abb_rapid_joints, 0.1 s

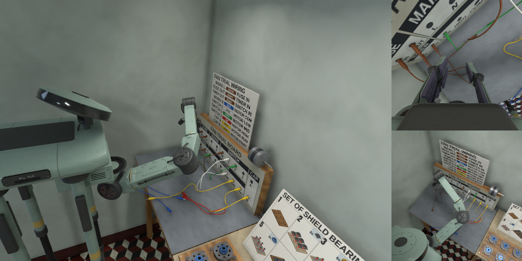R joints 31 112 -67 92 -79 104 -74, 724 169 196, 24 2 -97, -61 -77 -17, 41. Torso joints 528. Base. Camera 185 -874 867, 40 79 -46, 90 -42 7
MoveAbsJ [30.5,111.9,-66.6,92.1,-78.5,104.4,-74.0], vmax, fine, tool0;
g_MoveTo 40.9;
Set_torso [528.1];
Set_base [0.0,0.0,0.0];

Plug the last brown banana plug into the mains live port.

MoveAbsJ [28.3,115.2,-70.2,94.0,-73.7,107.7,-50.2], vmax, fine, tool0;
